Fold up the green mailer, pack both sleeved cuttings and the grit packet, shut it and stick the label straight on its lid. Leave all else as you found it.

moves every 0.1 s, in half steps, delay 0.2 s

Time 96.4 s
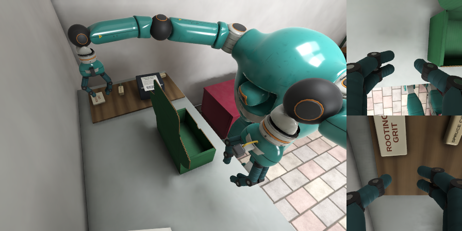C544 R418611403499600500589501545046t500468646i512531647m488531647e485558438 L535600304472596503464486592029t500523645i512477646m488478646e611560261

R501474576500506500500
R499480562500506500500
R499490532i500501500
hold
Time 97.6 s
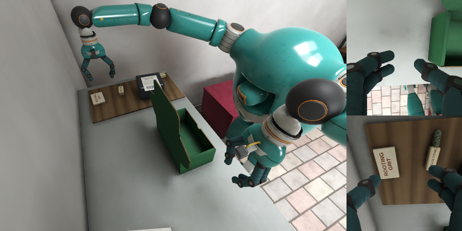C544 R415603419499600500591501542071t500455646i512544647m488544647e482553453 L536600303472596503461486591029t500523645i512477646m488478646e613560263

hold
hold
hold
hold
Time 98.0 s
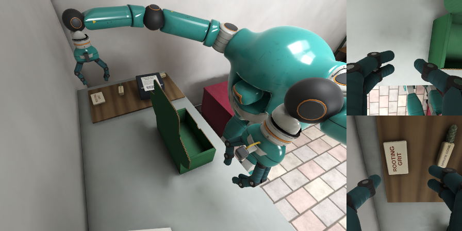C544 R411604414499600500589501545071t500455646i512544647m488544647e477553450 L536600303472596502458486590029t500523645i512477646m488478646e615560265

hold
hold
R484528496500498500500
R468558495500496500500
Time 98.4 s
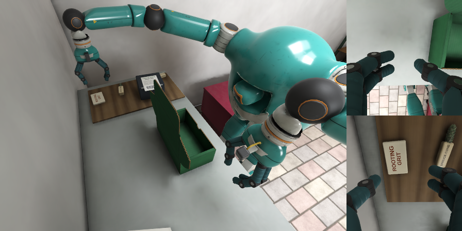C544 R411604414499600500589501545071t500455646i512544647m488544647e477553450 L536600303472596502458486590029t500523645i512477646m488478646e615560265

R470574495500496500500
R480570498500496500500
R490564499
R498558500
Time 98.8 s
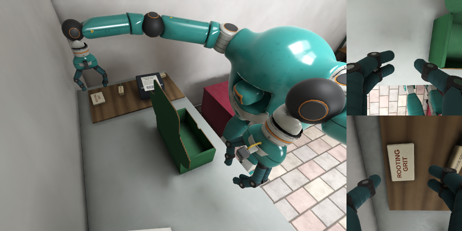C544 R407614413500600500588500547071t500455646i512544647m488544647e476559444 L536600303472596502458486590029t500523645i512477646m488478646e615560265

R500546500
R500534500
R500518500
hold
